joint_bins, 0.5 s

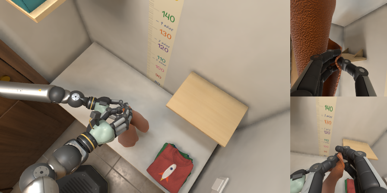R joints 147 22 -119 111 -61 -22 -112, 669 -89 565, 94 0 -35, 11 -95 29, 0, tips 0 -4 142, 23 1 144, 0 13 147, -23 2 143. L joints 92 38 -104 95 -5 3 -1, 702 -34 327, 49 -82 -30, 86 51 1, 1, tips 0 6 143, 23 -3 144, 0 -13 147, -23 -3 144. Torso joints 744. Base. Camera 578 -256 1176, 27 23 -94, 67 -75 1

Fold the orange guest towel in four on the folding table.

121 118 133 120 137 127 122 0 128 128 128 128 128 128 128 128 128 128 128 128 130 146 124 140 130 122 128 0 128 128 128 128 128 128 128 128 128 128 128 128 130 128 132 115
